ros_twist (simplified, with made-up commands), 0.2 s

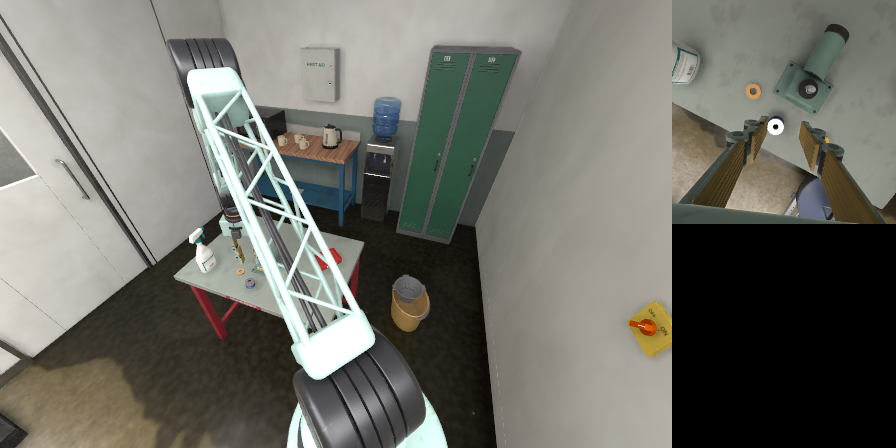R 662 -481 151, 1 0 -100, -93 -37 -1, 56. Camera 10 130 981, 28 -73 -62, -93 -36 0

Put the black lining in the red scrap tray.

twist: {linear: {x: -0.028, y: -0.210, z: 0.066}, angular: {x: 0.00, y: 0.00, z: 0.00}}
gripper: {position: 0.056}
